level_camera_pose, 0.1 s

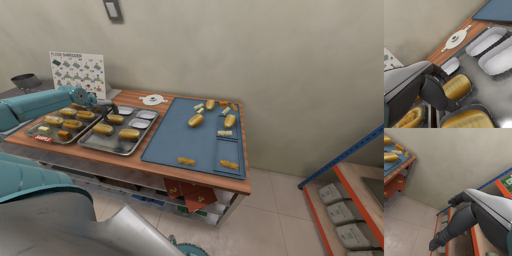R 461 224 97, 0 100 0, 52 0 85, 96, tips 15 -12 123, 21 106 124, 4 106 125. L -439 449 549, 0 100 -1, -9 -1 -100, 58, tips 15 -10 125, 21 -83 125, 4 -83 126. Base. Head 32 44. Camera 495, 0 69 72, 100 0 0
R615556274500600500552500585096t500500500i500500500m500500500 L390612387500600499491499400058t500500500i500500500m500500500 B500500500 E500500

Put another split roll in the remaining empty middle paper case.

L395603387500600499494499400066t500504500i500495500m500496500 E499500
